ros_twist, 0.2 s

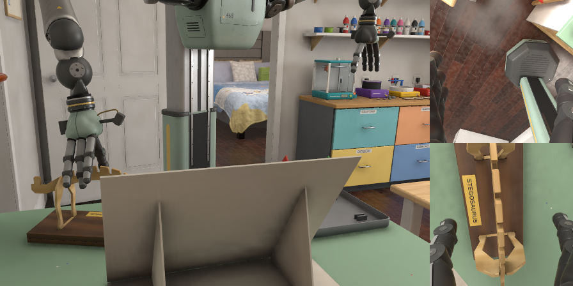R 232 -623 151, 21 2 -98, 63 -77 12, 117, tips 0 -65 149, 23 97 134, 0 70 149, -23 92 138. L 424 349 371, 0 0 -100, 0 -100 0, 126, tips 0 76 145, 23 -74 147, 0 -74 147, -23 -74 147. Base. Camera 1003 -1040 439, -67 70 -25, 72 69 1

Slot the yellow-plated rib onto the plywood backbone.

right_twist: {linear: {x: 0.000, y: 0.000, z: 0.000}, angular: {x: 0.00, y: 0.00, z: 0.00}}
right_gripper: {position: 0.126}
right_thumb: {thumb_x: 0.000, thumb_y: -0.012, thumb_z: -0.005}
right_index: {index_x: 0.000, index_y: 0.013, index_z: -0.011}
right_middle: {middle_x: 0.000, middle_y: 0.005, middle_z: -0.002}
right_ring: {ring_x: 0.000, ring_y: 0.032, ring_z: -0.027}
left_twist: {linear: {x: 0.000, y: 0.000, z: 0.000}, angular: {x: 0.00, y: 0.00, z: 0.00}}
left_gripper: {position: 0.126}
left_thumb: {thumb_x: 0.000, thumb_y: 0.000, thumb_z: 0.000}
left_index: {index_x: 0.000, index_y: 0.000, index_z: 0.000}
left_middle: {middle_x: 0.000, middle_y: 0.000, middle_z: 0.000}
left_ring: {ring_x: 0.000, ring_y: 0.000, ring_z: 0.000}
cmd_vel: {linear: {x: 0.000, y: 0.000}, angular: {z: 0.00}}
